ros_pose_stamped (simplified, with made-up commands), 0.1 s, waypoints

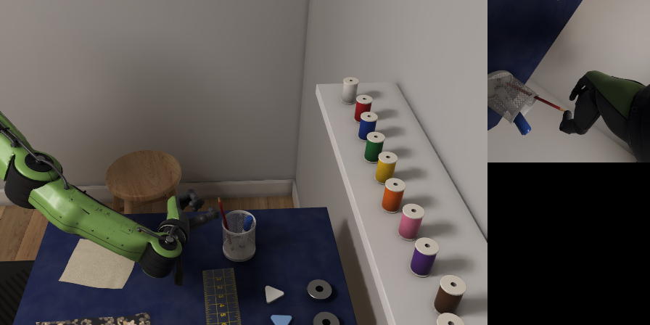R 365 -663 172, 99 -14 -9, 13 98 -15, 15, tips 17 26 107, 18 68 108, 7 44 74, -10 40 66. Camera -244 -1318 980, 59 53 -61, 67 -74 0
pose: {position: {x: 0.3647, y: -0.6630, z: 0.1720}, orientation: {x: -0.003, y: 0.738, z: -0.098, w: 0.667}}
gripper: {position: 0.0146}
thumb: {thumb_x: 0.0169, thumb_y: 0.0260, thumb_z: 0.1067}
index: {index_x: 0.0176, index_y: 0.0675, index_z: 0.1079}
middle: {middle_x: 0.0065, middle_y: 0.0437, middle_z: 0.0740}
ring: {ring_x: -0.0099, ring_y: 0.0400, ring_z: 0.0657}

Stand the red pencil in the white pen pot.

pose: {position: {x: 0.3332, y: -0.6529, z: 0.1949}, orientation: {x: -0.065, y: 0.752, z: -0.054, w: 0.654}}
thumb: {thumb_x: 0.0168, thumb_y: 0.0254, thumb_z: 0.1065}
index: {index_x: 0.0176, index_y: 0.0676, index_z: 0.1079}
middle: {middle_x: 0.0066, middle_y: 0.0438, middle_z: 0.0733}
ring: {ring_x: -0.0099, ring_y: 0.0400, ring_z: 0.0650}
